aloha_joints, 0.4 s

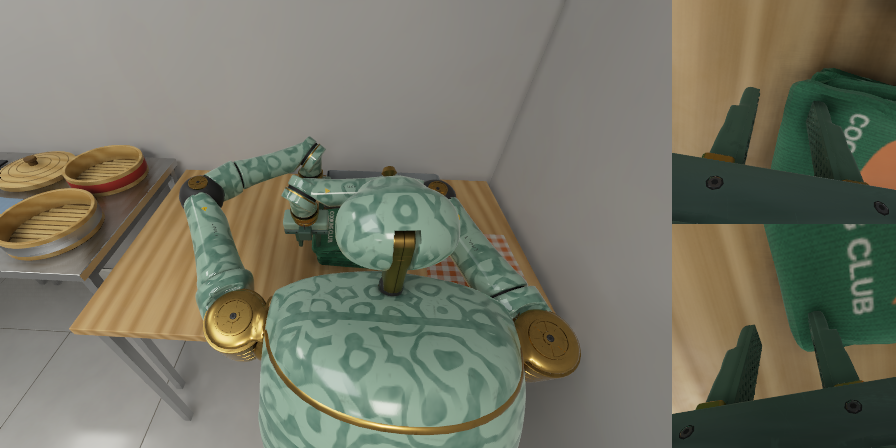R joints 126 -20 -94 73 -118 104 -123, 484 176 67, 22 -1 -98, 4 -100 2, 38. L joints 124 35 -99 89 -114 105 22, 616 182 68, 6 -1 -100, 3 -100 1, 38. Torso joints 135. Base. Camera -123 69 700, 73 4 -68, 7 -100 1
[2.168, 0.608, -1.730, 1.551, -1.993, 1.838, 0.382, 0.34, 2.195, -0.341, -1.647, 1.268, -2.062, 1.820, -2.151, 0.34, 0.135, 0.000, 0.000, 0.000]

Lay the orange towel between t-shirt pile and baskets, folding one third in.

[2.254, 0.586, -1.758, 1.517, -1.988, 1.924, 0.317, 0.34, 2.223, -0.334, -1.571, 1.246, -2.075, 1.863, -2.190, 0.34, 0.136, 0.000, 0.000, 0.000]
